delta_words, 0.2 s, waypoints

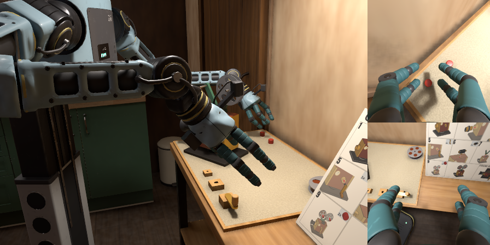R 100 247 529, 61 76 22, 35 0 -94, 110, tips 19 -63 131, 19 63 132, -19 63 131, -19 -63 131. L 308 383 1152, 55 76 -34, -53 0 -85, 36, tips 19 26 131, 19 -26 131, -19 -25 131, -19 26 131. Base. Camera 456, -1 31 95, 100 5 0

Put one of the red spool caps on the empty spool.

R right 0 tipaway 0 open 2t500500500m500501500r500499500 L down 8 close 1t500500500i500500500m500500500r500500500 B500500499
